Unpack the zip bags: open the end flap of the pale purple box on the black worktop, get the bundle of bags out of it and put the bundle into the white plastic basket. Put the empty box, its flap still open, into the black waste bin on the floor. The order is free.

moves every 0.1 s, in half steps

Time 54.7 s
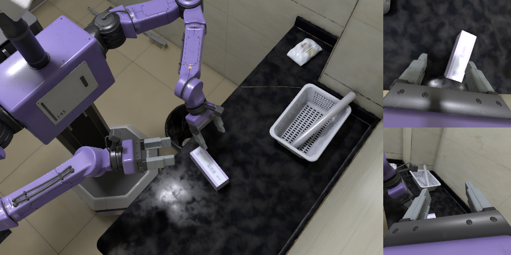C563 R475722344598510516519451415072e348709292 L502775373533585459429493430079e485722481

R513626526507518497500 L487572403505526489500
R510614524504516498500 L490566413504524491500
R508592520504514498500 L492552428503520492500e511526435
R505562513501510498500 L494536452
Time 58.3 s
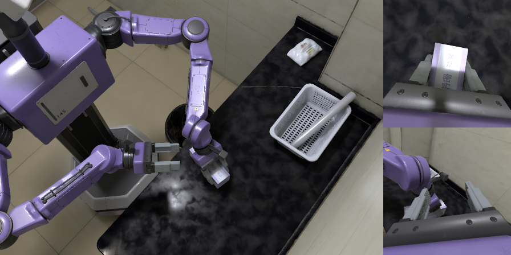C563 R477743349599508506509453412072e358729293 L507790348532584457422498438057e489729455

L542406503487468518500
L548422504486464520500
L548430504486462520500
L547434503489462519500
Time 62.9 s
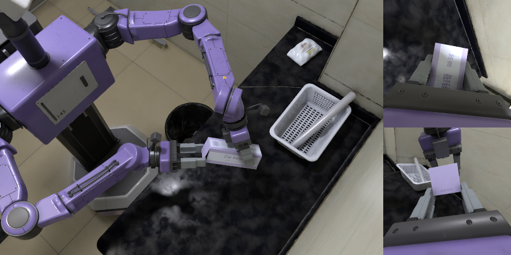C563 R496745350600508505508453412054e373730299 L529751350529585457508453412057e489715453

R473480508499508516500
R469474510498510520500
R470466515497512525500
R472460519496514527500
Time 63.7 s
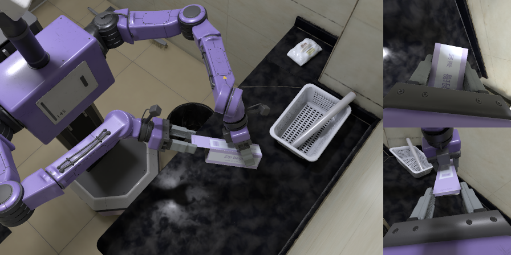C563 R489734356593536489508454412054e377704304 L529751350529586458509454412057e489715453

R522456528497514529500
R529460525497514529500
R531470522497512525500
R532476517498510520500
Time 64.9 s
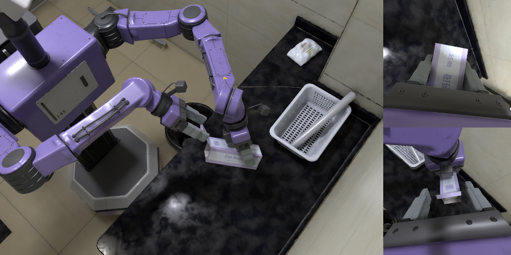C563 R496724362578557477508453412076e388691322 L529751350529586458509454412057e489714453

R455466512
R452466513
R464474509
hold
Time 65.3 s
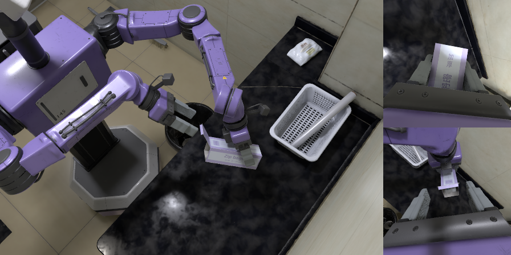C563 R489719364579557477508453412076e384687320 L529751350529586458509454412057e489714453

hold
hold
hold
R499492502503502502516 L516502519500492497500
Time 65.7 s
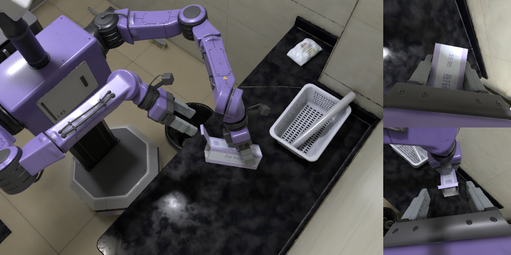C563 R489719364578557477508453412076e384686320 L529751350529586458509454412057e489714453

R498482503505502503518 L536506542501482496500e500506527
R497470505508502503500 L562514572502470494500e502506536
R498466506508502503500 L576518590505462493500e500508542
R499472504 L585520598506458492500e498508545
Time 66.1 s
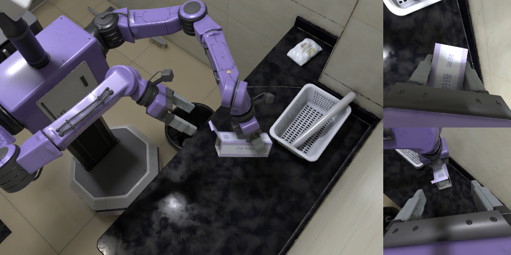C563 R489714365577560478508457410094e384686321 L540754362539585465523454414057e489715458

R500484500503502502500 L585520601506456492500
L587520602504456491500
L587520602504456491500
R500500500 L586518604504456491500e497506525
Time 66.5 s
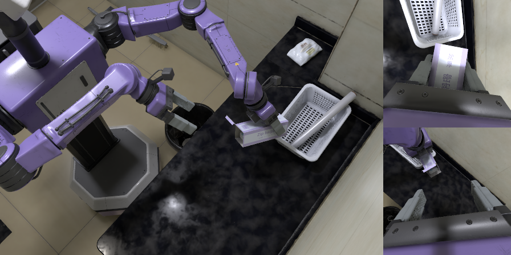C563 R489713365576561478508458410094e384685321 L555757380551583479542455422057e489716465

L584520603506456492500e497510518
L583520605506456492500e499510512
L583520602506456492500e499508504
L583518602504456491500e500506500
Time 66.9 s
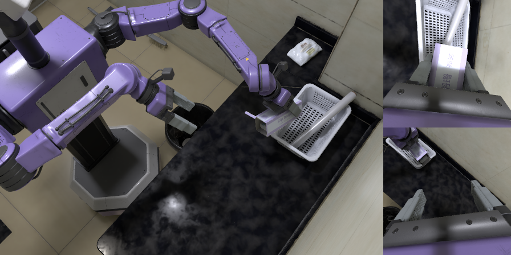C563 R489713365576561478508458410094e384685321 L570761398558581497560454434057e489717467

L583518602504456491500e501506491
L581518603504456491500e504510483
Re501506498 L581518603504456491500
L581518603504456491500
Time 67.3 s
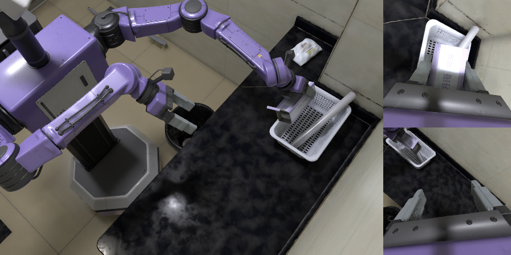C563 R489713365576561478508458410094e384685321 L585764416561578514573452451057e489719465

L578520601504458491500
L566514583506464492500
L550510564505474493500
L528504537503484495500
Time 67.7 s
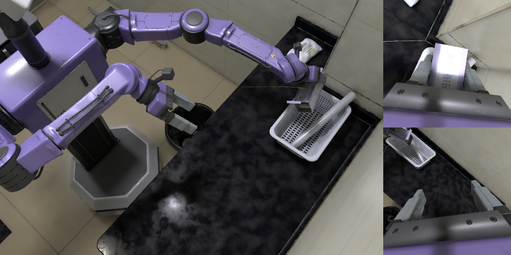C563 R489713365576561478508458410094e384686321 L595767429560575528579451464057e490722455

hold
hold
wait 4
L500498497
hold
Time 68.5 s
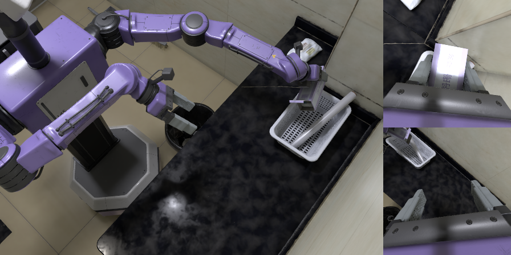C563 R489713365576561478508458410094e384686321 L597767431560574530580450466057e490722453

hold
hold
L497518500508500496500
L497536500516500491500
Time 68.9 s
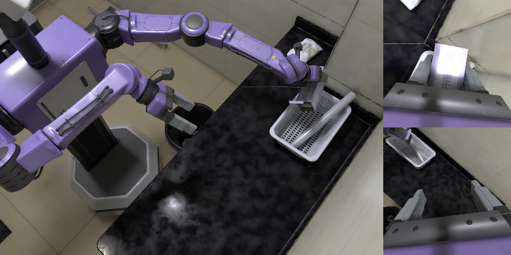C563 R489713365576561478508458410094e384686321 L597768431561573532579449465057e490722453

L497554500524500487500
L498556499529500486500
L498542499533500484500
L496522495535500485500
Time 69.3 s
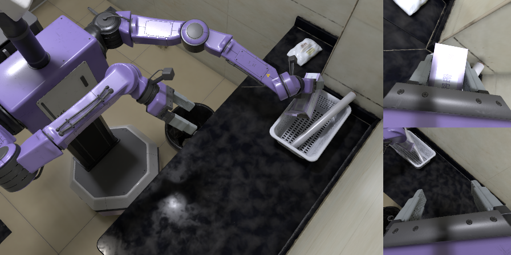C563 R489713365576561478508458410094e384686321 L597777431566561544575450456057e489727449

L495502494533500484500
L496490492533500484500
L498478496533500484500
L500472497535500485500
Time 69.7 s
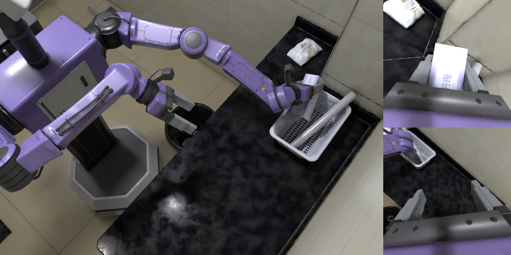C563 R489713365576561478508458410094e384685321 L596776430571544554570453446057e488729444

L499464502535500485500
L499458504535500485500
L503448507528500488500
L503436510519500491500e503486510
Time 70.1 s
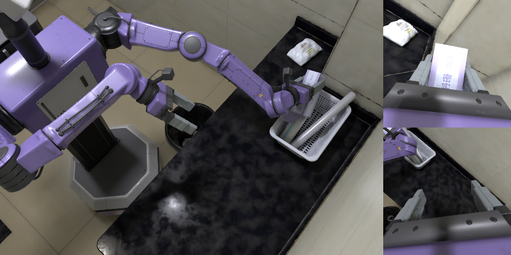C563 R489713365576561478508458410094e384686321 L596768430574527561566458438057e488730441

Re500500500 L502422514513500495500e507472529
L496414519514502498500
L474422523517508507500
L448438525518514520500
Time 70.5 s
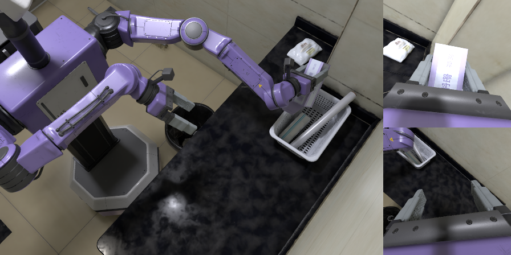C563 R489713365576561478508458410094e384686321 L596756433576522562565463434057e489723449

L426464526514520532500
L414486525511522537500
L411500523510522539500e478484619
L410506520509522540500
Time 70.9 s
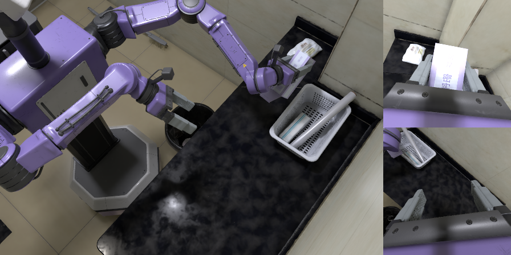C563 R488713365576561478508458410094e384685321 L582751437578532554561481423057e488715471

L411508519509520540500
L410508520509520540500
L409508519509522540500
L410506520509522540500
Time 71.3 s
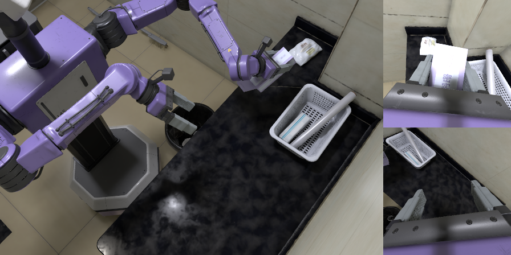C563 R489713365576561478508458410094e384685321 L567752441575547546553499415057e482716487

L420506517506518536500
L434506515507514529500
L460506509503508519500
L481504503
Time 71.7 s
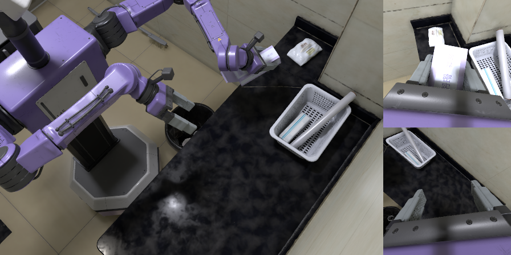C563 R488713365576561478508458410094e384685321 L555753443570559541543511410057e478717496

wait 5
L499500502
hold
hold
L500500500
hold
hold
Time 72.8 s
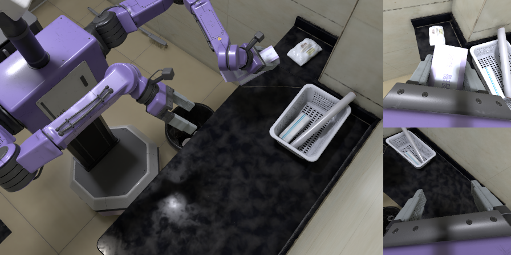C563 R489713365576561478508458410094e384685321 L554753444569560541543511410057e478717496

L481516513498508506500
L460532526496516512500
L433554543495524521500
L417566552494530525500
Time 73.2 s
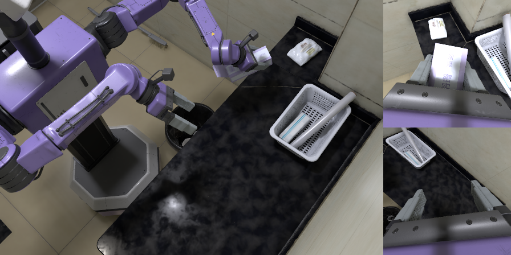C563 R489713365576561478508458410094e384685321 L547760449568566533533513406057e472721503

L409580556495534528500
L412588556498536528500
L415594555500536527500e393546566
L421600554503536527500e392536556
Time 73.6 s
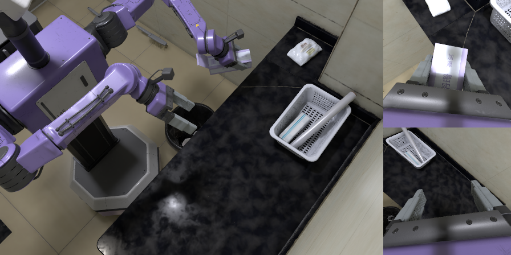C563 R489713365576561478508458410094e384685321 L533773457562576519513515402057e455732518

L424602552505536528500e397528545
L428606550506538526500
L430608544507538525500
L431612540507540525500
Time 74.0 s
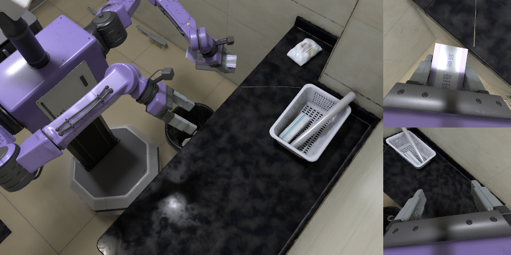C563 R489713365576561478508458410094e384685321 L519794467552585508485519403057e438736525

L429614531507540525500
L428618526508540523500e460498509
L429618518510538521500e479494505
L429620514510538521500e496494502
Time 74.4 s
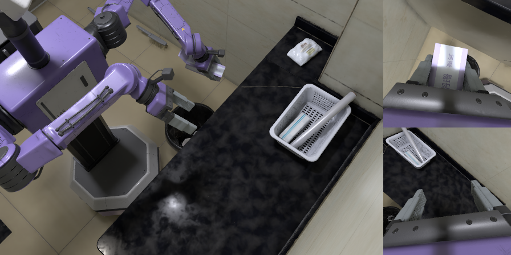C563 R488713365576561478508458410094e384685321 L509812471542591503463520409057e430735527

L433618509508538523500e516492499
L434616507507538522500e526498494
L443598504507532517500
L456576503505526513500
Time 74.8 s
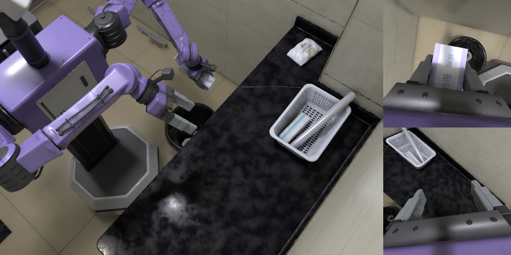C563 R489713365576561478508458410094e384685321 L496833473530595499439518423057e433734526

L473544500
hold
hold
hold
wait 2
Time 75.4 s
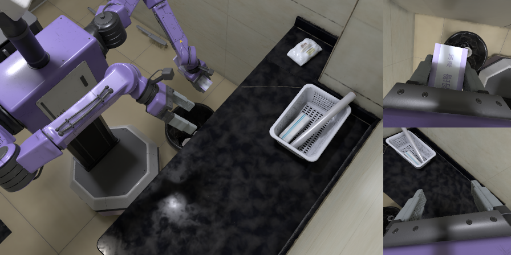C563 R489713365576561478508458410094e384685321 L494837473528596498436517425057e436734525

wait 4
R500502500 L501502498
R500508500e500508500 L501508498e500510500
R500518500e500518500 L500516500e500518500
R500528500e500530500 L500526500e497530500
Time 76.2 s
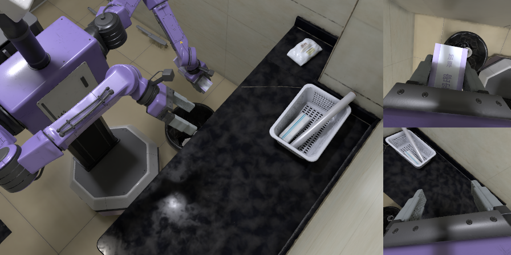C563 R489715365576561478508458410094e384687321 L494839473528596498436517425057e436735525

R500536500e500540500 L500536500e497538500
R498546499e500548500 L500546500e500548500
R498556499e500554500 L500556500e503554500
R498564499e501558498 L500564500e507558497
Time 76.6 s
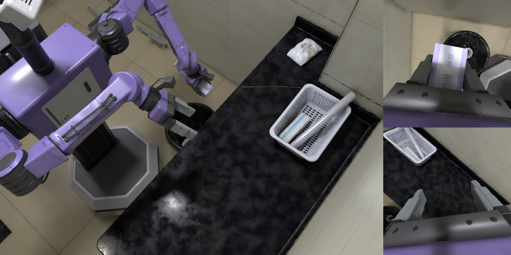C563 R488723365576561478508458410094e384694321 L494848473528596498436517425057e436743525

R500566500e501558498 L500566500e508558496
R500560500e501556498 L500560500e504554498
R500554500e500554500 L500554500e501552498
R499552502e500552500 L500550500e500552500
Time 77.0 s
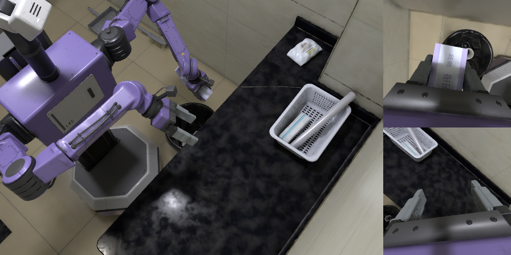C563 R489734365576561478508458410094e384704321 L494858473528596498436517425057e437753525

R499552502e500552500 L500552500e500552500
R500550500e500550500 L500550500e500552500
R500548500e500550500 L498548499e497552500
R500550500e500550500 L498550499e500550500
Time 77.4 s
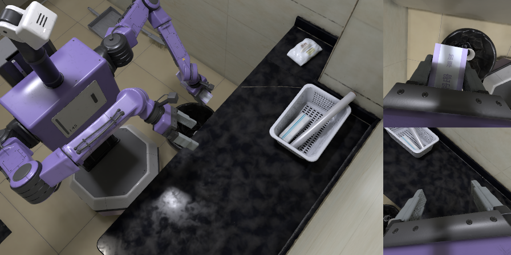C563 R489743365576561478508458410094e384713321 L494867473528596498436517425057e437762525

R498550499e500550500 L498550499e500550500
R498550499e500550500 L500550500e500550500
R500548500e500550500 L500546500e499550502
R500550500e500552500 L500550500e500550500
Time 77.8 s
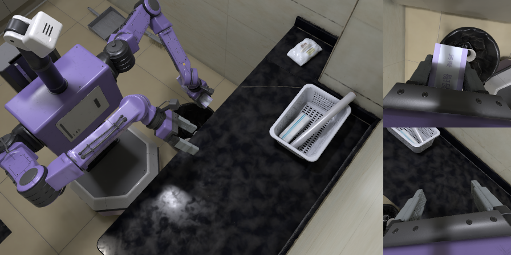C563 R489751365576561478508458410094e384722320 L494876473528596498436517425057e437771525

R500550500e500552500 L500550500e500552500
R500552500e500552500 L500552500e500552500
R500552500e500552500 L500552500e500552500
R500552500e500552500 L500552500e500552500
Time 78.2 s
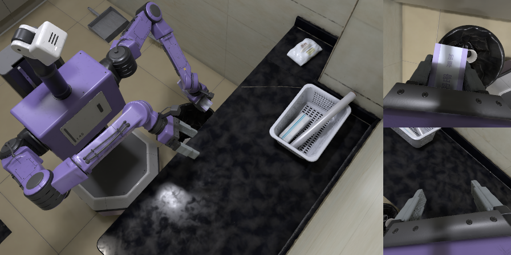C563 R489760365576561478508458410094e384731321 L494885473528596498436517425057e437780525

R498552499e500552500 L500552500e500552500
R500550500e500552500 L500550500e500552500
R498552499e500552500 L500550500e500552500
R500552500e500552500 L500550500e500552500
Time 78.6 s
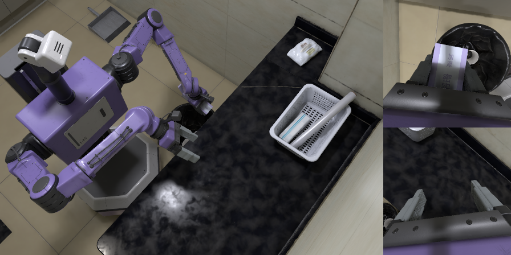C563 R488770365576561478508458410094e384740321 L494894473528596498436517425057e437789525

R500550500e500550500 L500550500e500552500
R500548500e500550500 L500550500e500550500
R500548500e500550500 L500548500e500550500
R500548500e500550500 L498546499e497550500
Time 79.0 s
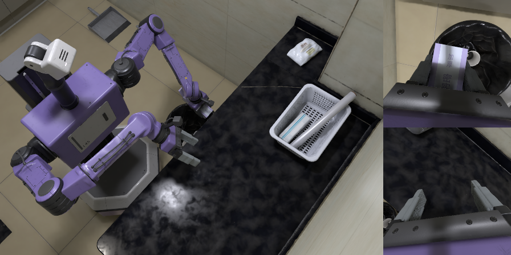C563 R489777365576561478508458410094e384749321 L494902473528596498436517425057e437797525

R500542500e499546502 L498542499e494548501
R498534499e498542503 L500534500e490544503
R498522499e499530502 L500524500e493532503
R498514499 Le497518500
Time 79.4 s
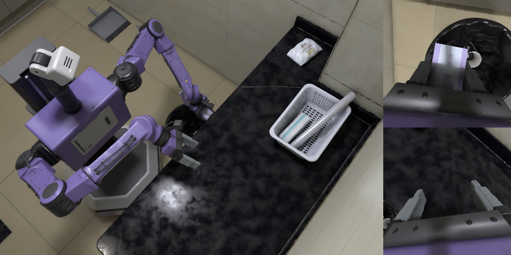C563 R488784365576561478508458410094e384756321 L494908473528596498436517425057e436805525

R500504500
L500502500
hold
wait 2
L496524488494506498500
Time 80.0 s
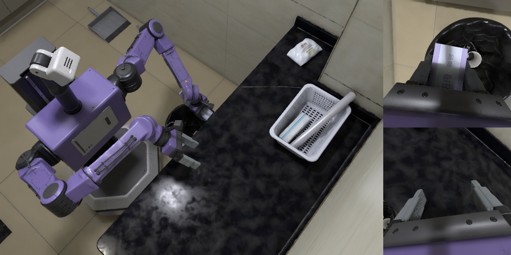C563 R489784365576561478508458410094e384757321 L494909473528596498436517425057e436806525

L492550473486510495500
L486580454476518493500e525534486
L482598441468520490500e520552482
L480608437465522490500e509574477
